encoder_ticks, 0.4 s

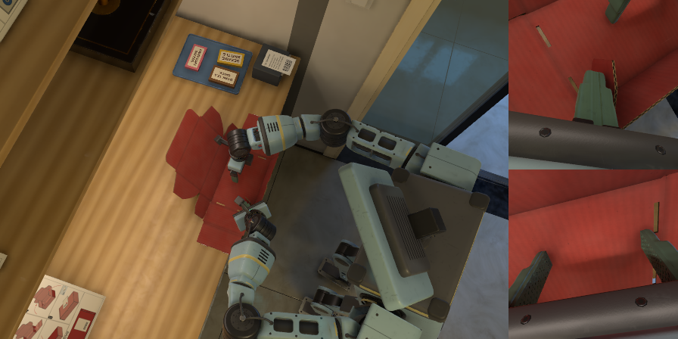R joints 100 8 -90 48 85 -85 32, 609 -95 15, -8 -1 -100, 15 -99 0, 99. L joints 113 30 -113 109 52 -43 66, 522 36 58, 44 -40 -80, -57 -82 10, 0. Torso joints 446. Base. Camera 392 440 1591, 10 -33 -94, -88 -47 7
3187,2140,1024,2598,3011,1082,2412,99,3338,2391,765,3291,2636,1558,2798,0,446,0,0,2048

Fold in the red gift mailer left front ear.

3182,2134,1021,2588,3011,1082,2404,99,3332,2376,768,3295,2612,1545,2833,0,445,0,0,2048
